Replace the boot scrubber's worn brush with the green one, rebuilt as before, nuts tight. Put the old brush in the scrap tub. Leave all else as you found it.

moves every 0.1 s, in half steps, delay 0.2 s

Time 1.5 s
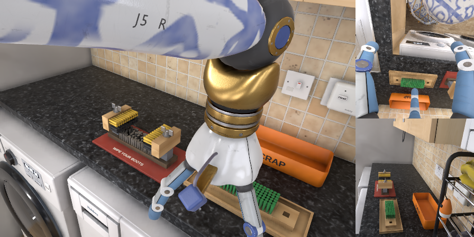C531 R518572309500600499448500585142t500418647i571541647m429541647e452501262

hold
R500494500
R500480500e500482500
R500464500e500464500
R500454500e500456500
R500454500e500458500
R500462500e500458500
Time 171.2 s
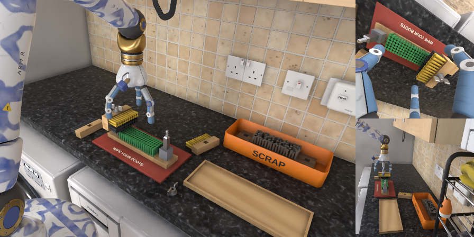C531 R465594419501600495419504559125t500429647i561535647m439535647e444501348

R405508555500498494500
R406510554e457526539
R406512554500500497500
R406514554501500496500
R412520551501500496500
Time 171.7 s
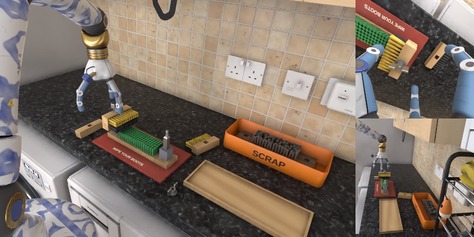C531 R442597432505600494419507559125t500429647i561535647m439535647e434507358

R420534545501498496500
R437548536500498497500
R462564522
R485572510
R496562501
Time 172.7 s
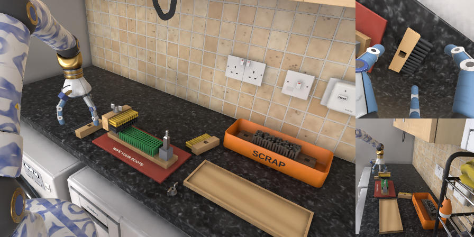C531 R422618443508599494419510558125t500429647i561535647m439535647e424522372

R500502500t500504500i499499500m501499500
R501516499t500509500i494496500m506496500
R503530497499502501500t500512500i491495500m509495500
R503528497t500509500i491495500m509495500
R501520499t500506500i491495500m509495500
R499512499t500504500i491495500m510495500
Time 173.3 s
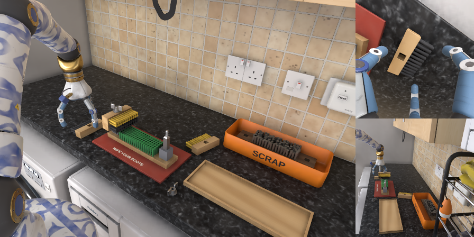C531 R423623442507600493420510559105t500440647i553530647m447530647e425524373

R500508500t500504500i490495500m510495500
Rt500506500i490494500m510494500
Rt500508500i490494500m510494500
Rt500508500i490494500m510494500
Rt500496500i501500500m507496500
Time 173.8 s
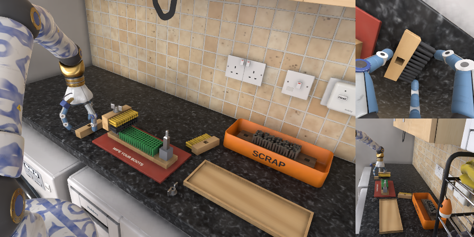C531 R423625442507600493420510559081t500447647i540523647m460523647e425525374

Rt500503500i497497499m503497499
Rt500509499i492493498m505494498
Rt500514498i487492496m508492497
hold
Rt500516498i491491497m510490497
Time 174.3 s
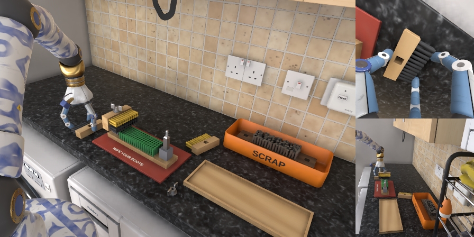C531 R423625442507600493420510559071t500447647i534521646m467521647e425525374

Rt500515498i495490498m508490497
R500496500t500514499i496489499m506489498
R500480500
R500460500i497489499m504488498
R501440499
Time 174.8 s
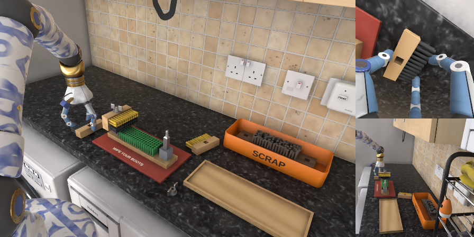C531 R423624442507600493420510559067t500447647i530520646m470520646e425524373

R501426499
R500420500i498489498m503489498
R500422500
R503424497i499489498m502488498
R510428493
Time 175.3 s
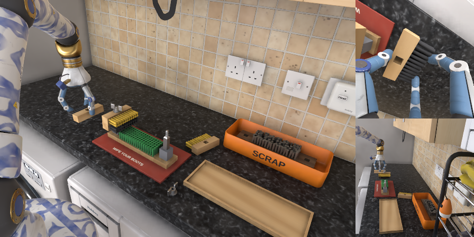C531 R423602442507600494420510559067t500446647i530519646m470519646e426517368

R531438483e508474474
R555454470500500503500i491493497m510493497
R573470459
R586482452501500501500
R588490449501498501500
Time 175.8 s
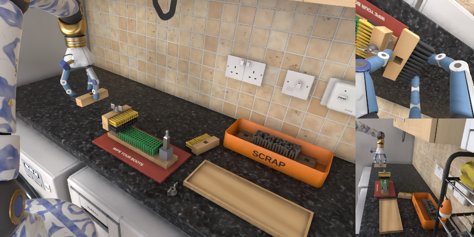C531 R434590436506600494419508559064t500447647i528520645m473519646e431509360

R593496448501498501500i495491498m505491498
R594498446501500501500
R595498445501500501500
R594498446501500501500m504490498
R593500448501500501500
